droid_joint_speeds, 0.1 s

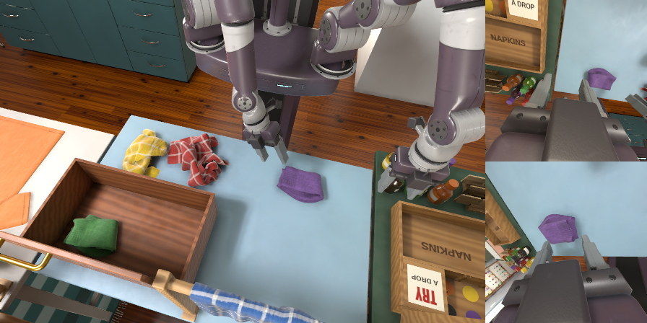R joints -39 2 75 87 115 18 -60, 300 89 927, 12 45 -88, -19 -86 -47, 60. L joints 31 40 -18 121 0 37 -30, 394 387 1054, 1 0 -100, 0 -100 0, 56. Torso joints 793. Base. Camera 802 121 1657, -53 -14 -84, -27 96 1

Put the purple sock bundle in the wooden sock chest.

[-0.18, 0.37, 0.50, -0.81, 0.44, 0.11, -0.25, 0.36, 0.00, 0.00, 0.00, 0.00, 0.00, 0.00, 0.00, 0.40, 0.000, 0.000, 0.000, 0.00]
